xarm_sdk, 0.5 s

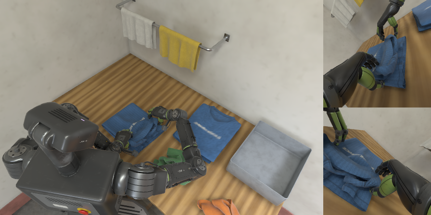R 546 -167 861, 15 27 -95, 42 85 31, 52, tips 15 13 124, 21 80 126, 4 81 125, -13 81 122, -28 82 109. L 377 -54 858, 30 -1 -95, -95 3 -30, 52, tips 15 -14 124, 21 -80 125, 4 -81 125, -12 -81 122, -27 -83 109. Base. Camera -234 -342 1924, 64 11 -76, 17 -99 0
right.set_servo_cartesian([545.5, -166.7, 861.4, 161.9, 0.8, 153.7])
right.set_gripper_position(460)
right.move_thumb(14.9, 13.5, 124.5)
right.move_index(20.9, 80.3, 125.7)
right.move_middle(3.6, 80.5, 125.4)
right.move_ring(-12.7, 80.7, 122.0)
right.move_little(-27.9, 82.3, 109.5)
left.set_servo_cartesian([377.0, -53.7, 857.9, -162.5, 0.0, -91.8])
left.set_gripper_position(457)
left.move_thumb(14.9, -13.6, 124.3)
left.move_index(21.3, -79.8, 125.1)
left.move_middle(3.5, -80.7, 125.2)
left.move_ring(-12.2, -80.5, 121.9)
left.move_little(-27.2, -83.1, 109.2)
base.move(0.0, 0.0, 0.0)

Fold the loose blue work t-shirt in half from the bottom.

right.set_servo_cartesian([547.5, -162.0, 891.6, 164.3, 0.6, 151.0])
right.set_gripper_position(444)
right.move_thumb(14.9, 14.5, 124.5)
right.move_index(20.9, 79.3, 125.7)
right.move_middle(3.6, 79.5, 125.5)
right.move_ring(-12.7, 79.7, 122.0)
right.move_little(-27.8, 82.5, 109.4)
left.set_servo_cartesian([381.3, -51.9, 889.0, -165.0, 0.0, -91.9])
left.set_gripper_position(440)
left.move_thumb(15.0, -14.4, 124.3)
left.move_index(21.3, -80.0, 125.1)
left.move_middle(3.5, -79.7, 125.2)
left.move_ring(-12.2, -79.5, 121.9)
left.move_little(-27.2, -82.1, 109.2)
base.move(-0.1, 0.0, 0.0)
